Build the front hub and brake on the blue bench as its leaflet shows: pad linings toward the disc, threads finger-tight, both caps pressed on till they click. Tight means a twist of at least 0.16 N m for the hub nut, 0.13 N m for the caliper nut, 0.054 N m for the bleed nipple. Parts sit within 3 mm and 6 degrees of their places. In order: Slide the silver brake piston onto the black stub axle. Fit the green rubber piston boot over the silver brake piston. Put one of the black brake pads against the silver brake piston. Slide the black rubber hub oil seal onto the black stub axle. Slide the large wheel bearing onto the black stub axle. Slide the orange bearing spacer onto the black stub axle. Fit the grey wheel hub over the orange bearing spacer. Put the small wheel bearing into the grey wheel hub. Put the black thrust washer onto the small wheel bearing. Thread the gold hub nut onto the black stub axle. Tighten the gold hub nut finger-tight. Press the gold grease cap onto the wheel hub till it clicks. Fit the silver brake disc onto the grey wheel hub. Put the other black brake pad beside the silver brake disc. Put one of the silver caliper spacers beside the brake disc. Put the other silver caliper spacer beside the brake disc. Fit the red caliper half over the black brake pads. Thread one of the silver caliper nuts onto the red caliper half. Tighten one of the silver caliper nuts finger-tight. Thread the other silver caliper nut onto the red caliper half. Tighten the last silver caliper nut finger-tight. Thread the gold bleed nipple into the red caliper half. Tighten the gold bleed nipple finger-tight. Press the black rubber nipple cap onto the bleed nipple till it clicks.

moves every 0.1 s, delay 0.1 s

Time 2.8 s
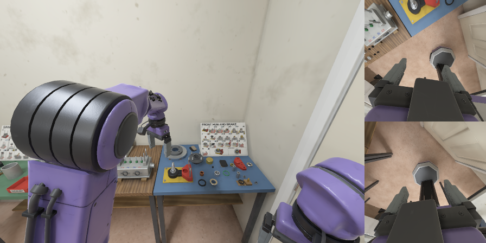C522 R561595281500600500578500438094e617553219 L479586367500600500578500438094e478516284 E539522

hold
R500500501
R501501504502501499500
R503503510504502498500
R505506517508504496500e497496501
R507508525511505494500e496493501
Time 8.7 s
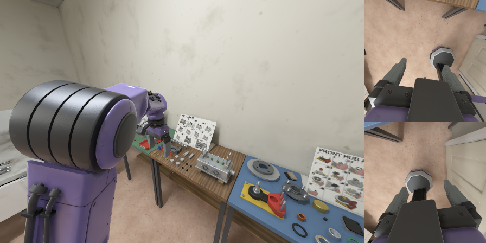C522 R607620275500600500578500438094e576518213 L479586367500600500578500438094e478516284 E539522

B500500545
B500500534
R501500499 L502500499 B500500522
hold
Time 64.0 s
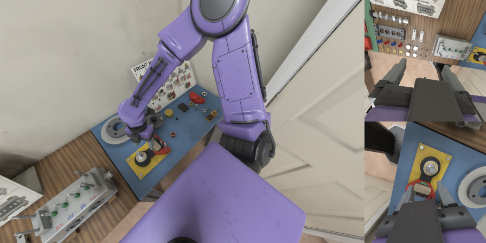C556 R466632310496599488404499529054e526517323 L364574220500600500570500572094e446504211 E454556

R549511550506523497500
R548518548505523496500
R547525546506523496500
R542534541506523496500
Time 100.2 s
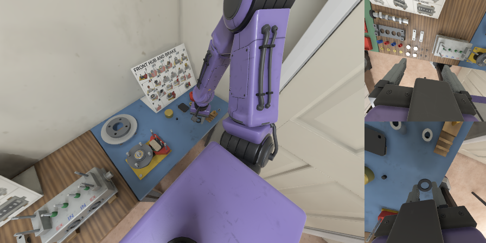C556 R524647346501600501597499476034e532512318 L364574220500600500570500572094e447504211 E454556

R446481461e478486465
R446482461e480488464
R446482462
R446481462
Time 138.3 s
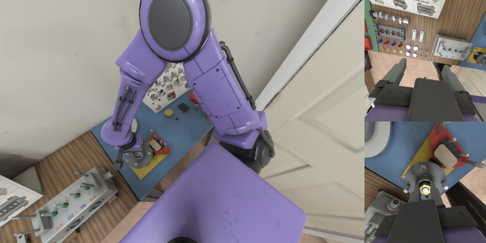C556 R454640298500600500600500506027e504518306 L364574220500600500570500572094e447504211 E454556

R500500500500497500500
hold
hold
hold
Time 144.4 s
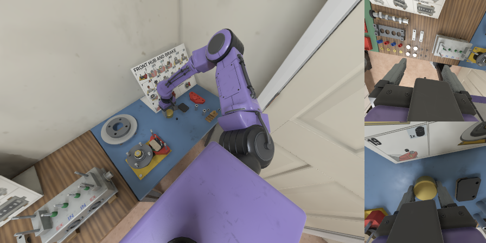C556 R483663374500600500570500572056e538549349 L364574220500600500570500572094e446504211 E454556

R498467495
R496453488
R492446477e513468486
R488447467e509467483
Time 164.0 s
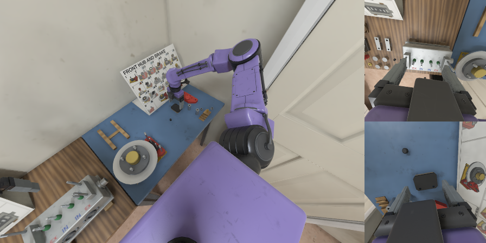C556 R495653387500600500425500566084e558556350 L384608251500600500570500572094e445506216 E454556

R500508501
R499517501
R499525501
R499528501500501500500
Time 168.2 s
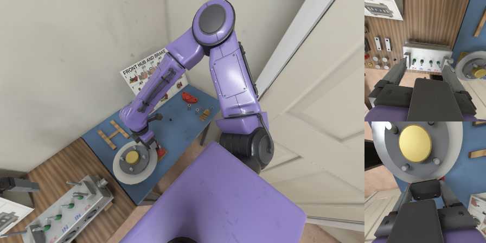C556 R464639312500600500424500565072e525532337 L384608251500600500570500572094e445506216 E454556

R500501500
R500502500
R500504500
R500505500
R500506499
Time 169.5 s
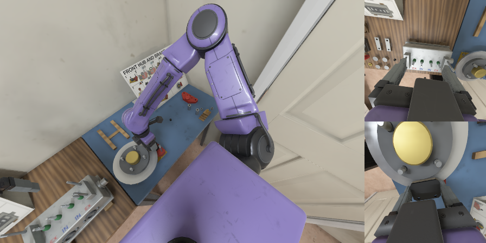C556 R464645312500600500424500565072e521534337 L384608251500600500570500572094e445506216 E454556

R501507500
R500506500
R500506499
hold
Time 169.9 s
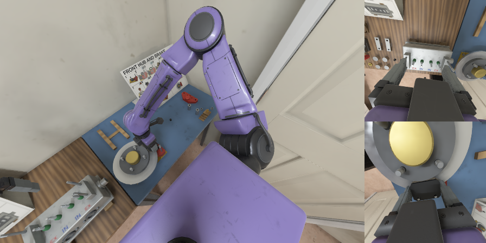C556 R464647312500600500424500565072e520535337 L384608251500600500570500572094e445506216 E454556

hold
R500500500
hold
hold
R500500500500500500514
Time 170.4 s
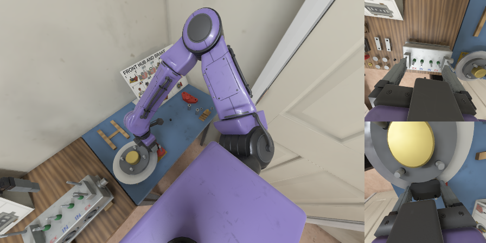C556 R464648312500600500424500565072e519535337 L384608251500600500570500572094e445506216 E454556

R500500500500500500508
hold
hold
R501494500
R501483500
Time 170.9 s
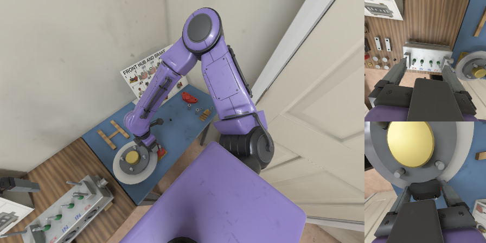C556 R464648312500600500424500565080e519535337 L384608251500600500570500572094e445506216 E454556

R500470500e518488499
R500461500500501500500e522485497
R505462507500506500500e527485498
R514470519500514500500e534487500
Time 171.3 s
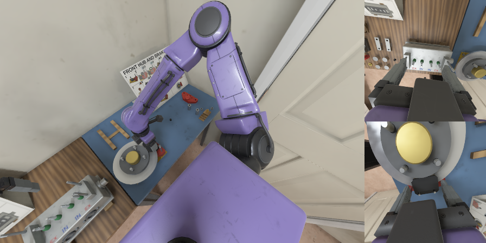C556 R464639312500600500424500565080e526531337 L384608251500600500570500572094e445506216 E454556

R524483534500522499500e540491503
R533495546500529499500e544497505
R538503554500533499500e545501506
R541508557500535500500e545504505
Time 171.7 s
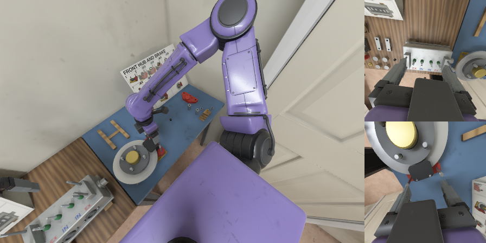C556 R472633323500600500442500582080e540529338 L384608251500600500570500572094e445506216 E454556

R542510557500535500500e542505503
R542510557500535499500e539506502
R542510557501535499460e535507500
R541510558501535499460e532508500
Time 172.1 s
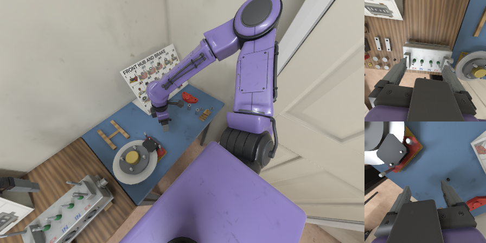C556 R485636341499600499479501598077e554531339 L384608251500600500570500572094e445506216 E454556

R541511558501536499472e528508499
R542511558500536499500e524508500
R542511558500536499500e519508500
R542510559501535499500e516509501
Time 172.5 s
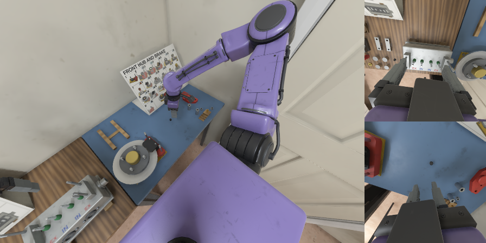C556 R498639360499600499519501598034e563534339 L384608251500600500570500572094e445506216 E454556

R542511558501535499500e512510502
R540512556501534499500e508511504
R535513548501528499500e504511505
R527514537501518499500e502512506
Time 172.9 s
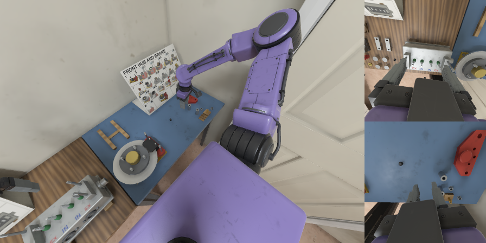C556 R512643378499600499555501583034e567538340 L384608251500600500570500572094e445506216 E454556

R517511524
R509507512
hold
hold
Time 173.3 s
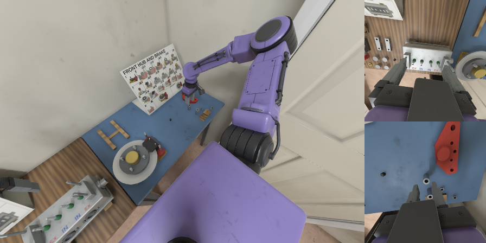C556 R517646386500600500564500577034e567540341 L384607251500600500570500572094e445506216 E454556

hold
R500500500500501500500
hold
hold
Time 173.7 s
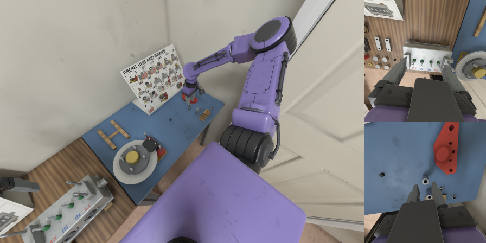C556 R518646386500600500565500576034e567540342 L384607251500600500570500572094e445506216 E454556

R500508500
R501517500
R501526500
R500529500
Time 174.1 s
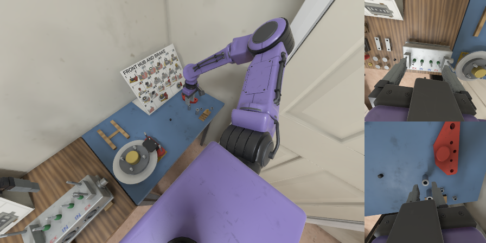C556 R518650386500600500565500576034e566542343 L384608251500600500570500572094e445506216 E454556

R500525500
R500518500
R500510500
hold
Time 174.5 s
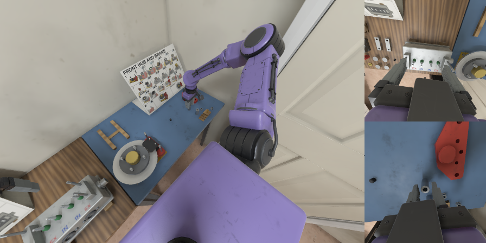C556 R518658386500600500565500576034e563545345 L384608251500600500570500572094e445506216 E454556

hold
hold
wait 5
R501500499500500500466
hold
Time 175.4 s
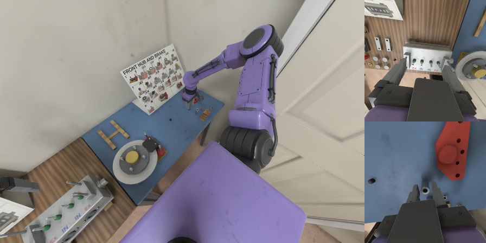C556 R518658386500600500565500576028e563546345 L384608251500600500570500572094e445506216 E454556

hold
R500500500
R499495499e504498498
R497486498e506494496
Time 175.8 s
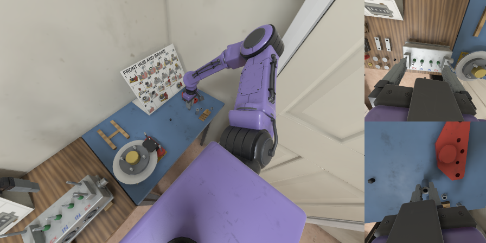C556 R518658386500600500565500576021e564546345 L384608251500600500570500572094e445506216 E454556

R490476490500501500500e503486493
R479471479500503500500e495477490
R468470467500504500500e485472489
R460473459500505500500e478471490
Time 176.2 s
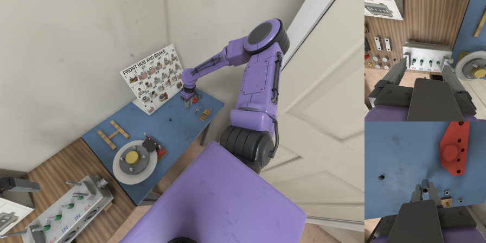C556 R512650381500600500567500574021e563539342 L384607251500600500570500572094e445506216 E454556

R457477456500506500500e473472490
R456479454499506500500e470474490
R456481454499506500500e468476488
R456480454499505500500e467478487
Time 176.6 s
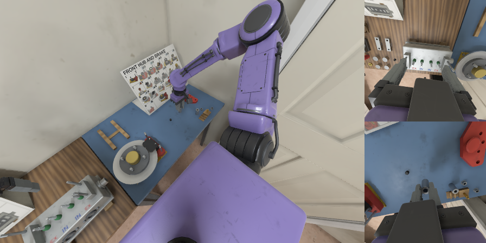C556 R498643366500600500572500570021e553530339 L384608251500600500570500572094e445506216 E454556

R456481454500505500500e467479486
R455480454500505500500
R455481454500506501500
R455481454499506501500
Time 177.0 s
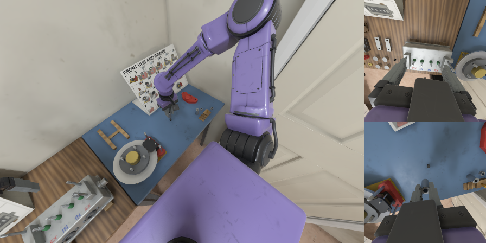C556 R484636351501600501576499565021e542523334 L384608251500600500570500572094e445506216 E454556

R456481454499506501500e468486481
R456480454499505500500e468488480
R457481455499505500500e469490480
R457483457500505500500e468492479
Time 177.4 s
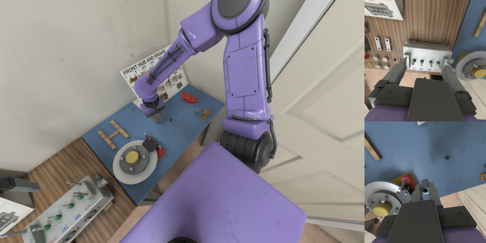C556 R469630336501600500580499560021e530518327 L384608251500600500570500572094e445506216 E454556

R463489462500504501500
R471495471
R481499481499501501500
hold
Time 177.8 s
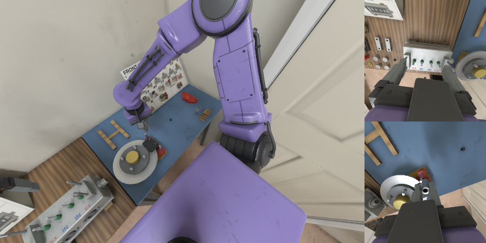C556 R459627326500600500582500558021e522517322 L384608251500600500570500572094e445506216 E454556

hold
hold
R500500500
hold
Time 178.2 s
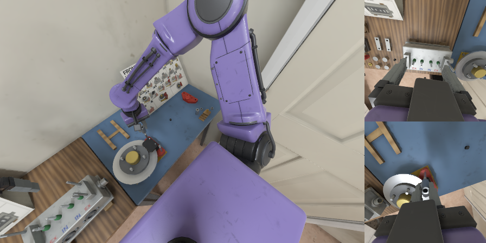C556 R458627325500600500582500557021e521517321 L384608251500600500570500572094e445506216 E454556

hold
R500501500
R500502500
R500504500
R500505500
R500507500
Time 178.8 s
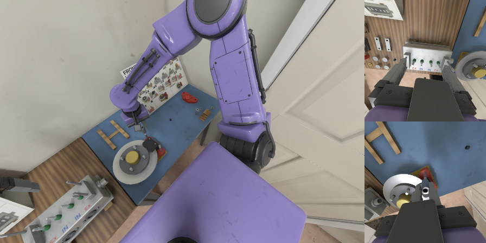C556 R458628325500600500582500557021e520518321 L384608251500600500570500572094e445506216 E454556

R500507500
R500507500
R501507500
R501507500
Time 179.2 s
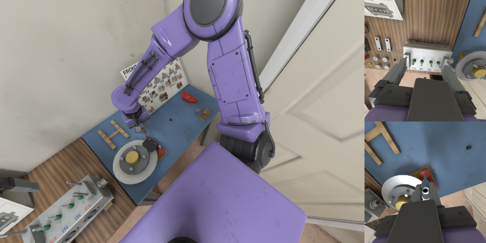C556 R458631325500600500582500557021e519519322 L384608251500600500570500572094e445506216 E454556

R501507500
R500507500
R500507500
R500507500
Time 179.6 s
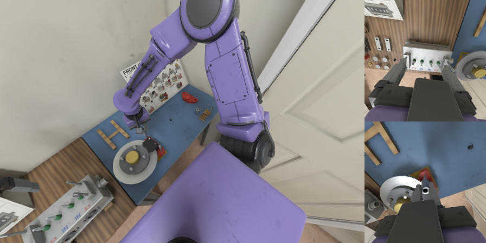C556 R458633325500600500582500557021e518520322 L384608251500600500570500572094e445506216 E454556

R500507500
R500507500
R500507500
R500507500
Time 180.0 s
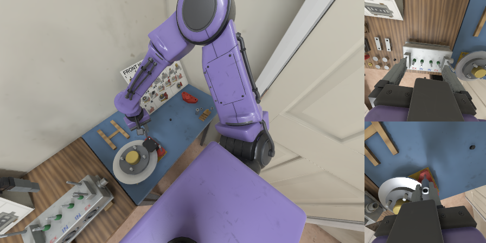C556 R458636325500600500582500557021e516521322 L384608251500600500570500572094e445506216 E454556

R500507500
R500506500
R500507500
R500507500
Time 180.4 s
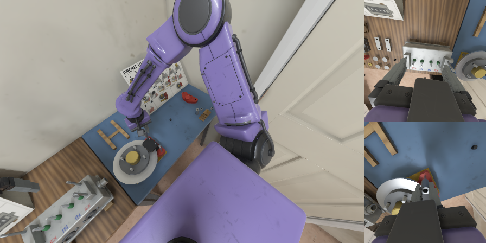C556 R458638325500600500582500557021e515522322 L384608251500600500570500572094e445506216 E454556

R501507500
R501507500
R500507500
R500507500
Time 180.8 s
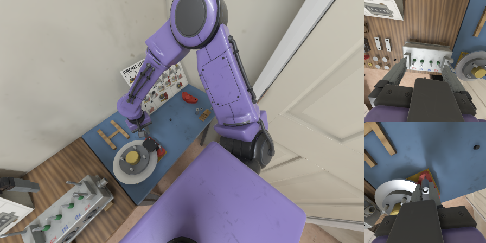C556 R458641325500600500582500557021e513523323 L384608251500600500570500572094e445506216 E454556

R500507500
R500507500
R500507500
R500507500
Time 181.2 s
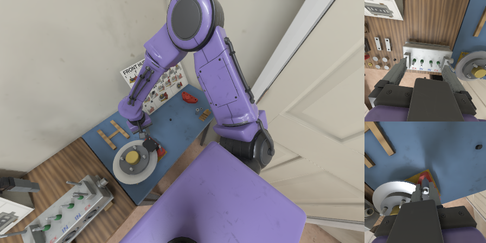C556 R458643325500600500582500557021e512524323 L384608251500600500570500572094e445506216 E454556

R500506500e497504503
R500507500e497504503
R500507500e497504502
R500507500e496504501
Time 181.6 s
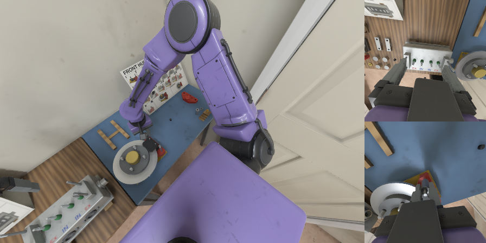C556 R458646325500600500582500557021e510526324 L384608251500600500570500572094e445506216 E454556

R500507500e496504500
R500506500e496504501
R501507500e496504500
Re497502500
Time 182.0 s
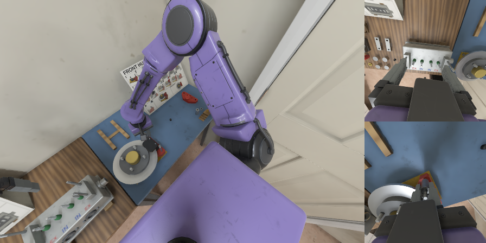C556 R458648325500600500582500557021e509527324 L384608251500600500570500572094e445506216 E454556

hold
hold
hold
R500501500500500500515
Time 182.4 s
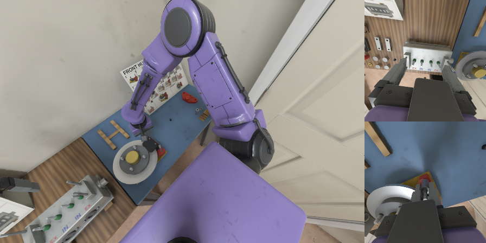C556 R458649325500600500582500557021e509527324 L384608251500600500570500572094e445506216 E454556

R500501500500500500508
hold
hold
R501499500
R501491500
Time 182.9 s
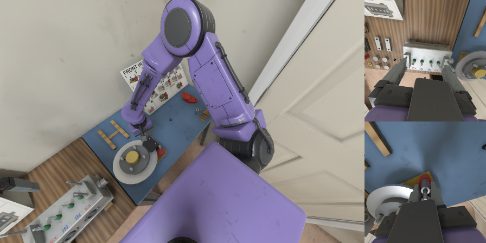C556 R458649325500600500582500557029e509527324 L384608251500600500570500572094e445506216 E454556

R500479500501500500500
R495464503503499501500e518482494
R488455506505497503500
R474456513506495505500
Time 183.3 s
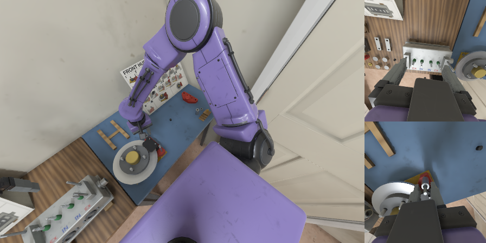C556 R456640326498600502581500558029e513522322 L384608251500600500570500572094e445506216 E454556

R460465520507494506500
R448479526508493506500
R442491529508493506500
R440502529508493506500e470524503
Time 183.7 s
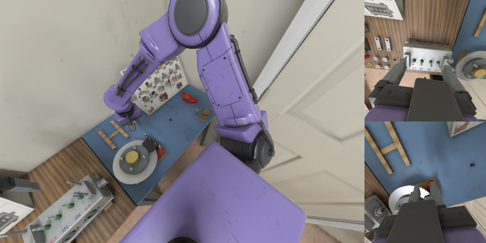C556 R442630333491599510577500564029e511522320 L384608251500600500570500572094e445506216 E454556

R440508529508493507505e468530504
R441513529508493508500e468534504
R442516529508493508500e468537503
R442518528508493508500e468541502
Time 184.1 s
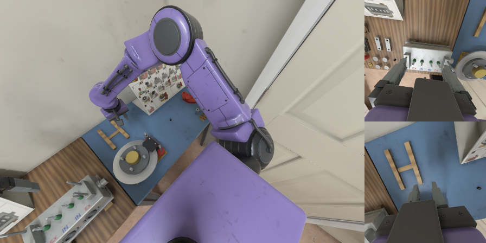C556 R422633343483597517572500570034e500533322 L384607251500600500570500572094e445506216 E454556

R442520528508493508500
R444522526507494509500
R449522524507494508500
R461520518505496506500
